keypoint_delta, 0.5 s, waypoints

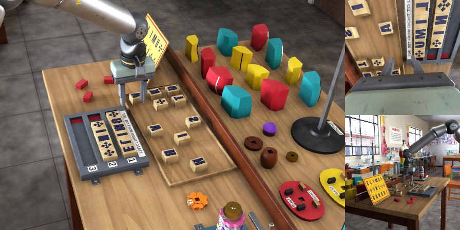R -72 785 1060, -1 100 0, -93 -1 -36, 47. Base. Camera 1643, 3 62 78, 100 -5 0

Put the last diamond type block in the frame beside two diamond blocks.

R578515559502500502502501501 B500500500
